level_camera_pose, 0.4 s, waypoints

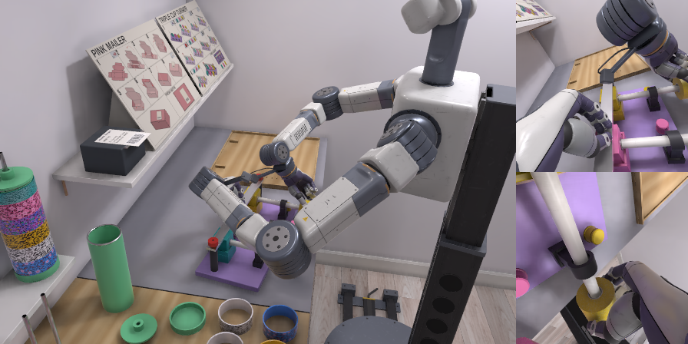R 178 786 1122, 51 63 -58, 30 50 81, 50, tips 13 14 124, 22 78 125, 5 79 126, -11 43 56, -22 42 51. L -47 737 1074, 33 93 17, -1 18 -98, 3, tips 15 -38 124, 24 -56 126, 6 -56 125, -10 -41 66, -21 -39 59. Base. Camera 861, 1 50 87, 100 -1 0
R544696530551563442530550581050t500500500i500500500m500500500r500500500l500500500 L488684518533593517499518402003t500500500i500500500m500500500r500500500l500500500 B500500500

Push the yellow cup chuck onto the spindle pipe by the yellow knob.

R544697531553563443528550582035t505521497i500488498m501487497l500500501 L488689518535593516499517401018t496514503m500499501l501500500
